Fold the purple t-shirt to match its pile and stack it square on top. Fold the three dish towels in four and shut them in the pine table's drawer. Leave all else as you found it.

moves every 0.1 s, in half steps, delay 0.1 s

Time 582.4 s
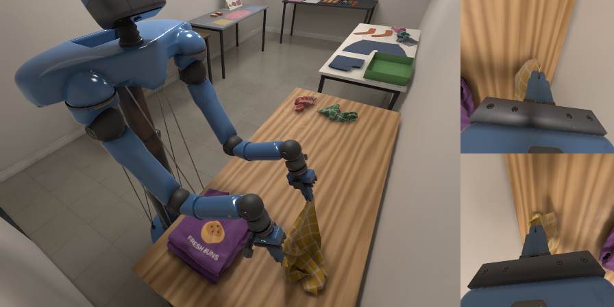C543 R534692332542586472422550539002e446679381 L573691390540587472570451448003e498678456

R504432495499512484500 L515432504488496486500
R504434495497510485500 L513434505491498487500
R502446496497508488500 L509446503493498490500
R499462496499506491500 L507464503496498493500
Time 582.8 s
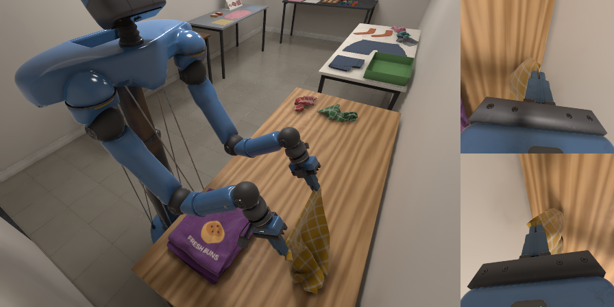C543 R535677331550580467433560543002e448677380 L576677391549580466566440454003e500677455

R499480496499504496500 L504482502498500497500
L502494503499500498500
hold
hold
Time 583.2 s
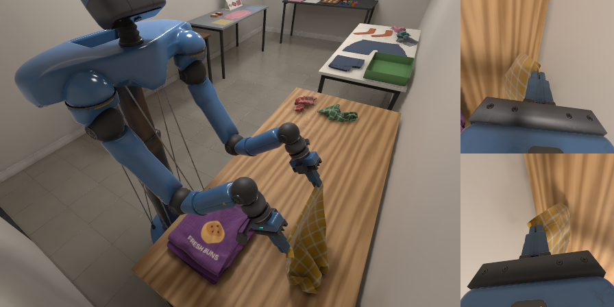C543 R535673331551579466435562545002e449676380 L576673391551578465564438455003e500676455

hold
hold
B500502500
B500508500
